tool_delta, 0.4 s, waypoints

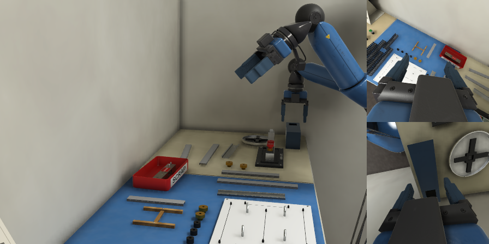R 476 388 1859, 0 100 -1, -98 0 22, 80. L 167 125 1174, -74 66 -10, -13 0 99, 94. Base. Camera 497, 0 21 98, 100 0 0

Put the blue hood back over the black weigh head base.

R499500579500499499500 L500500500 B500500500
